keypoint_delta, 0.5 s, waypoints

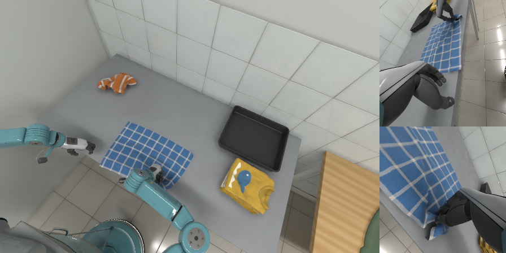R -94 879 173, 16 95 -28, 36 21 91, 0, tips 15 39 125, 21 51 126, 4 50 125. L -462 843 289, -17 98 -5, -93 -17 -31, 43, tips 15 -18 124, 21 -76 125, 4 -76 126. Base. Camera 1692, 6 88 47, 100 -7 0

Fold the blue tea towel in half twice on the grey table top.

R516497480481507512485507520t501519493i498487495m501496498 L500500500504501501496499499t500501500i500500500m500499500 B500500500
